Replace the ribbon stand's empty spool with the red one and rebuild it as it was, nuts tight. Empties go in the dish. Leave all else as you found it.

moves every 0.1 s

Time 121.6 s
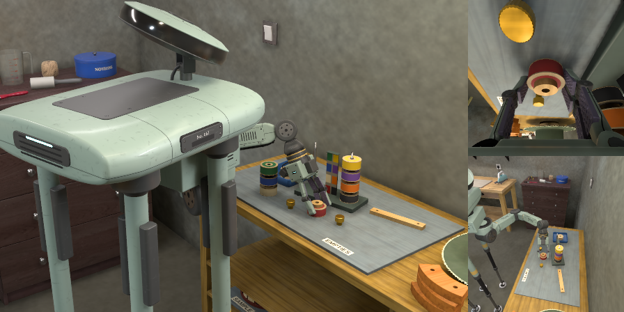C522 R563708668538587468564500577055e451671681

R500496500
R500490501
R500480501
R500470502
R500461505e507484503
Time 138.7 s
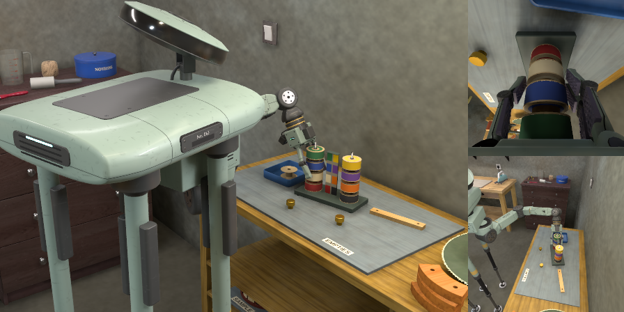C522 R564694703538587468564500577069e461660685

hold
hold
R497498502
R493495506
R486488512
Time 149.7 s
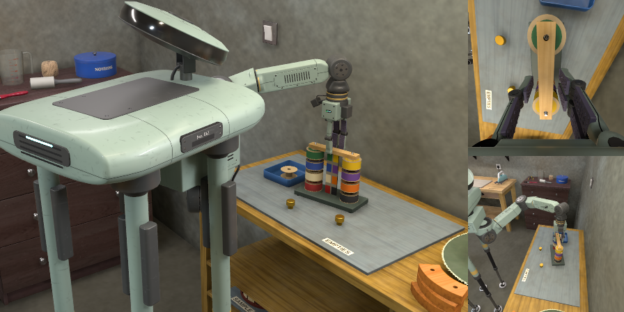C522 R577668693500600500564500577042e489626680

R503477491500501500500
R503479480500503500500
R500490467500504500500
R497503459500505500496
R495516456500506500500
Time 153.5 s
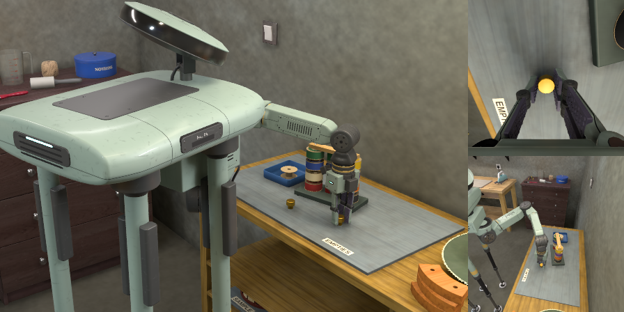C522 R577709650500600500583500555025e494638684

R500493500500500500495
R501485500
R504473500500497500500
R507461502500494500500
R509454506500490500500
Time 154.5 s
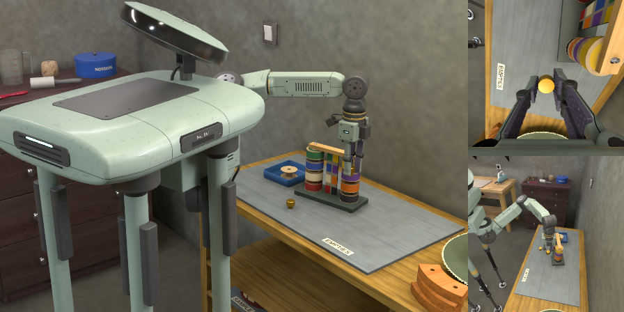C522 R585671661500600500559500581025e496622677

R509470541500482500500
R508480542500482500500
R507490534501483500500
R506498526501485500500
R504502514501489500500
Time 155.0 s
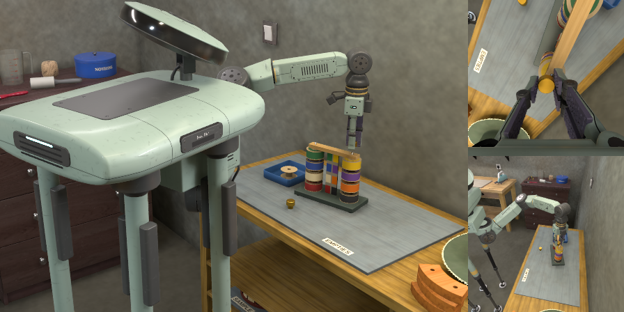C522 R589662680500600499530501595025e500618675

R503503506501493500500
R501502502
R500501501
hold
hold
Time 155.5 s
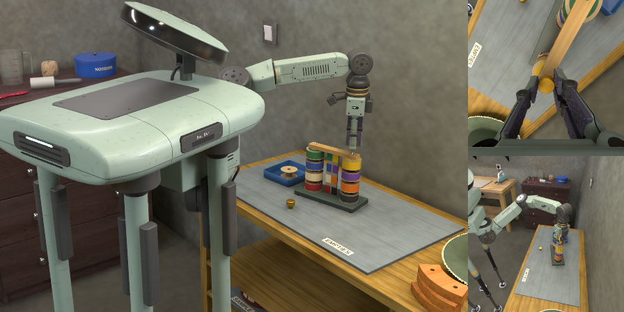C522 R589662682500600500524500597025e501618675

hold
R500500499500501500500
R500501499500503500500
R499503499500503500500
R499504500
R500505500
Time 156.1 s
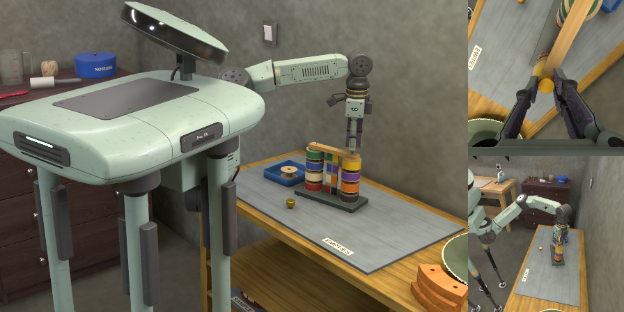C522 R589664682500600500527500596025e501619675

R500505500
R500504500
R500498500
hold
hold
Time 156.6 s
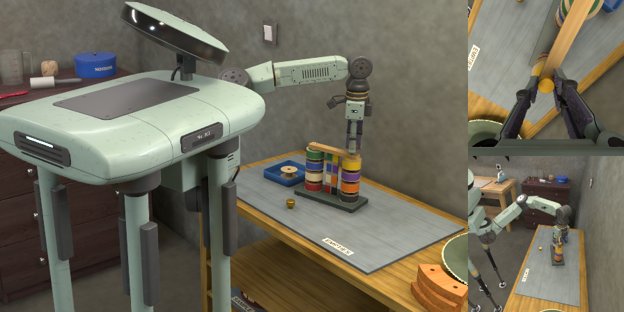C522 R589665682500600501527499596025e500619675

hold
hold
hold
R500500500
R500498500
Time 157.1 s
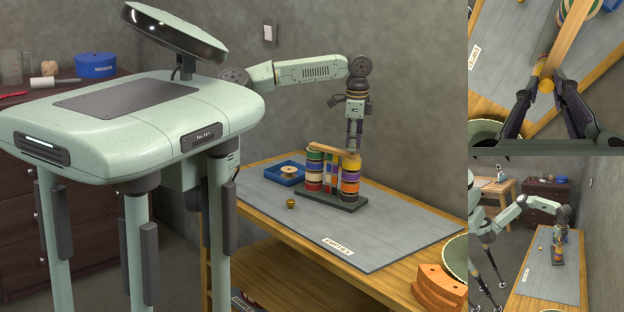C522 R589664682500600500527500596025e501619675

hold
R500499500
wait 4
R501500500
hold
R501502500
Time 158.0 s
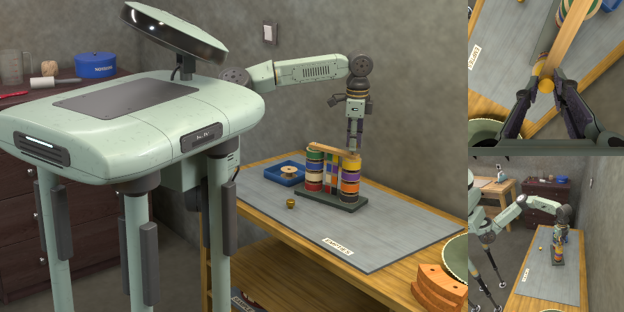C522 R590664682500600500527500596025e501619675

R500504500
R500504500
R500503500
hold
hold
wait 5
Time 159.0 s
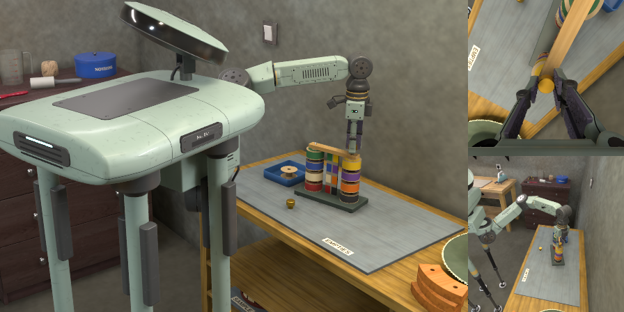C522 R589665682500600500527500596025e501619675

R501500499499523500500
R501500499499546500500
R501500499500554500500
R501500499500555500500
R501500499499556500500
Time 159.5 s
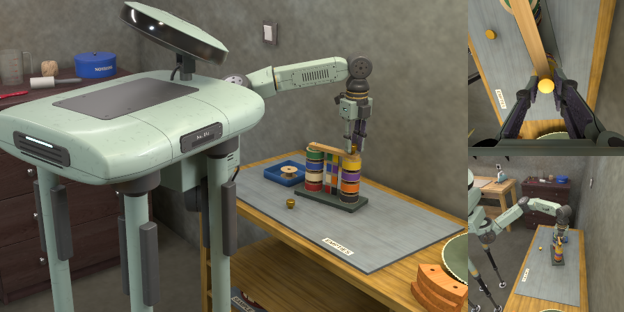C522 R589665682500600500590500544025e502624678

R501500499499556500500
R501500499500556500500
R501500499500555500500
R501500499500554500500
R501500499500555500500
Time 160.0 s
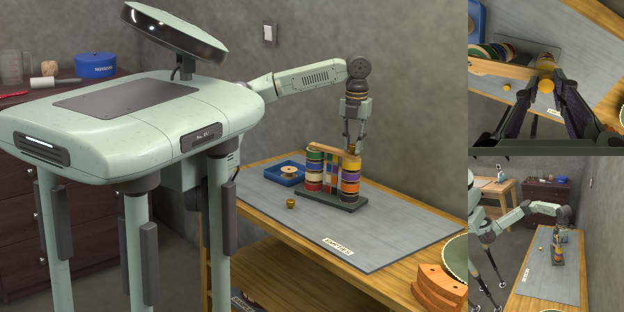C522 R589665682500600500583500445025e503631680

R501500499500554501500
R501500499500555500500e502501500
R501500499500555500500
R501500499500556500500
R501500499500556500500e501498499
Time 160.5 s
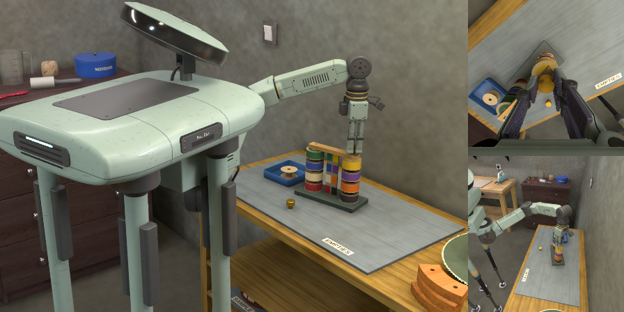C522 R589665682500600500495500400025e504634681

R501500499500556500500
R501500499500555500500
R501500499500554500500e500499500
R501500499500555500500e498493498
R501500499500556500500
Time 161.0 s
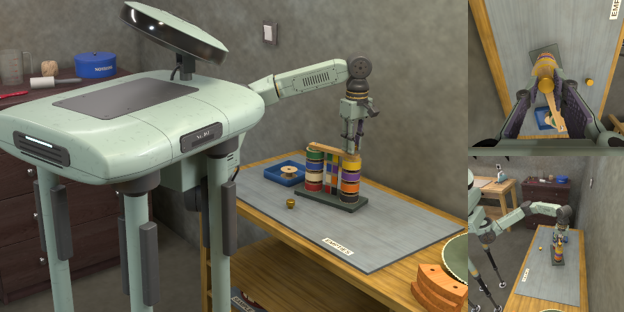C522 R590665682500600500416500445025e504632681

R501500499500554500500e500500500
R501500499500554500500e499497499
R501500499500554500500
R501500499500555500500e501504501
R501500499500556500500e498497499
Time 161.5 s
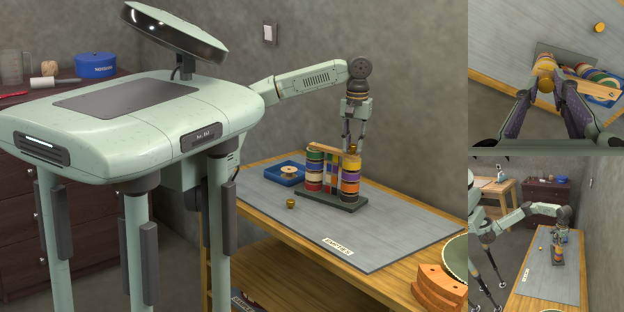C522 R590665682500600500415500553025e504633681

R501500499500556500500
R501500499500554500500
R501500499500551500510
R501500499500533500509
hold
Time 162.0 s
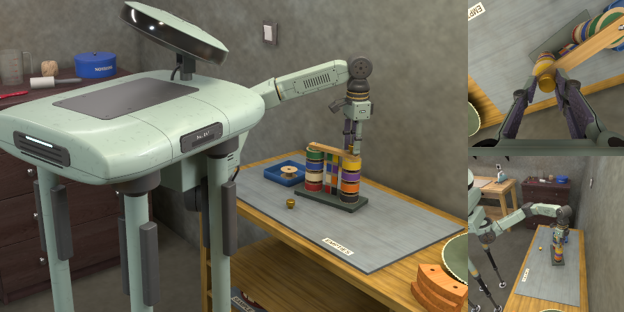C522 R590665682500600500477500597032e505635681

R500500501500502500500
R499500501500497500500
R499500500500477500500
R500500500500456500500
R500500500500447500500
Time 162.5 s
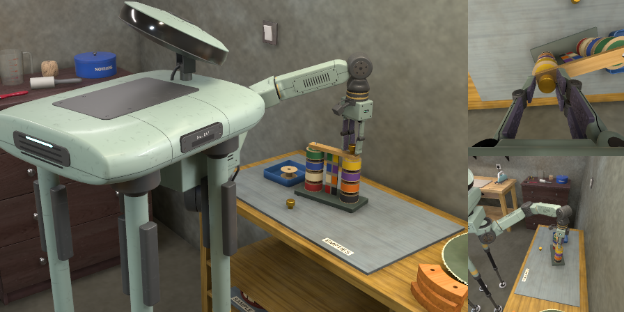C522 R590665682500600500439500579034e505634681

R500500500500445500500
R500500500500445500500
R500499500500445500500e495486495
R500500500500445500500
R500500500500445499500
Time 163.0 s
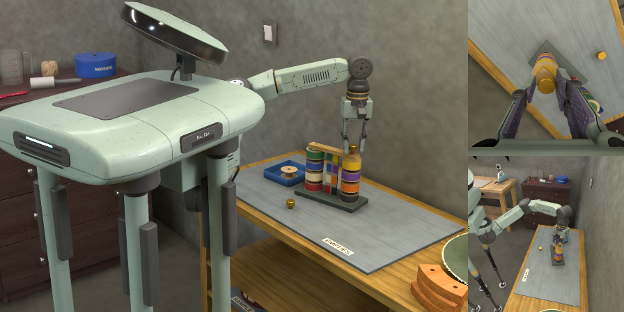C522 R590665682500600500401500487034e503627679

R500500500500445499500
R500500500500446500500
R500499500500446500500e500496498
R500500500500446500500
R500500501500446500500e500501501
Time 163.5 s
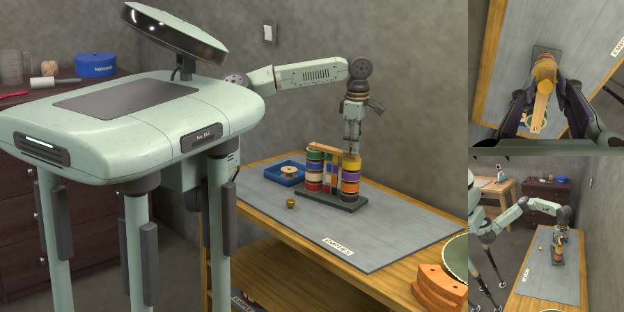C522 R590665682500600500461500408034e502623677

R500500500500445500500e500503502
R500501500500446500500
R500500500500446500500e499501500
R500499500500445500500
R500500500500446500500e500501500
